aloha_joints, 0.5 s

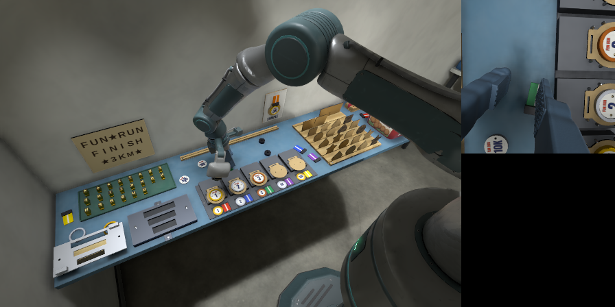R joints -8 71 73 -18 47 -36, 647 33 26, -12 -25 -96, -85 52 -3, 38. Torso joints 211. Base. Camera 195 440 733, 51 -46 -73, -67 -74 0
[-0.146, 1.246, 1.265, -0.319, 0.812, -0.628, 0.43, 0.211, 0.000, 0.000, 0.000]

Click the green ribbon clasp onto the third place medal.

[-0.140, 1.276, 1.232, -0.321, 0.814, -0.634, 0.43, 0.211, 0.000, 0.000, 0.000]
